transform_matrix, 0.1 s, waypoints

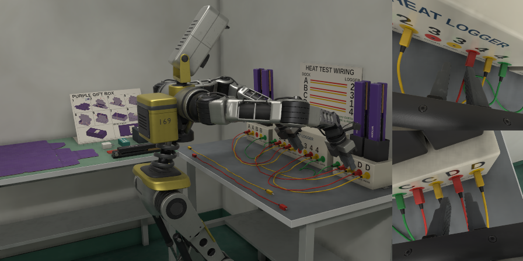R 563 -362 886, 50 -4 -87, -7 -100 0, 23. L 562 -61 886, 52 -13 -85, 7 -98 19, 23. Base. Camera -602 -1491 1401, 41 88 -23, 90 -43 -3
right matrix: 0.866 -0.069 0.496 0.563 -0.058 -0.998 -0.037 -0.362 0.497 0.003 -0.868 0.886; gripper: 0.023
left matrix: 0.852 0.072 0.518 0.562 0.159 -0.979 -0.125 -0.061 0.498 0.189 -0.846 0.886; gripper: 0.023
base: 0.000 0.000 0.000

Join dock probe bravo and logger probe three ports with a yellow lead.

right matrix: 0.838 -0.257 0.480 0.522 -0.222 -0.966 -0.131 -0.348 0.498 0.003 -0.867 0.901
left matrix: 0.809 0.260 0.528 0.520 0.306 -0.952 0.000 0.000 0.503 0.161 -0.849 0.901
